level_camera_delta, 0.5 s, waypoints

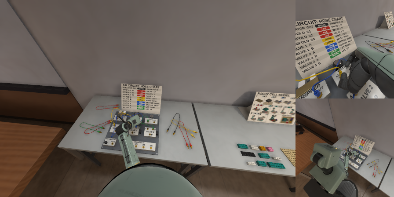R -143 800 555, -31 77 56, 88 0 47, 11, tips 22 35 128, 23 78 130, 8 53 90, -14 48 80. Base. Head 3 44. Camera 889, 0 70 72, 100 0 0

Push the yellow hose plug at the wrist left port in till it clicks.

R500515500500501500501t500500500i500500500m500500500r500500500 B500500500
